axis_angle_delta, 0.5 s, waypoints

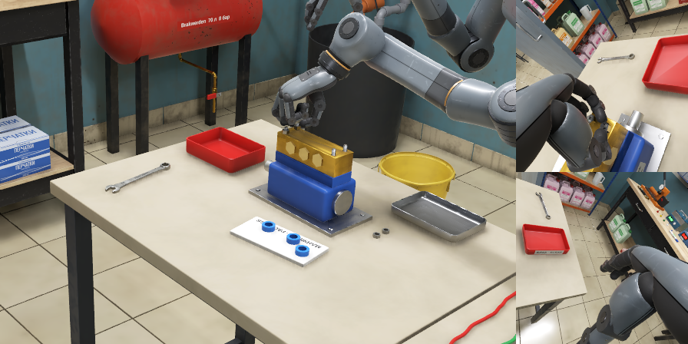R 480 -174 263, 0 0 -100, 100 0 0, 96, tips 17 -13 122, 29 106 123, 6 107 125, -18 107 121. L 567 168 144, -1 -1 -100, -98 -18 1, 0, tips 16 -33 108, 25 -56 109, 6 -44 68, -13 -40 60. Base. Camera 635 1745 787, 0 -90 -43, -100 -3 5

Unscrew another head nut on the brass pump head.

right position: 0.0 -0.1 0.0
left position: -0.1 -0.2 -0.1; rotation: 0.05 -0.03 1.00 8.6; gripper: 0.9; thumb: 0.1 0.5 0.0; index: 0.1 -0.8 0.0; middle: 0.0 0.0 0.4; ring: 0.0 0.0 0.4
base: 0.0 0.0 0.0
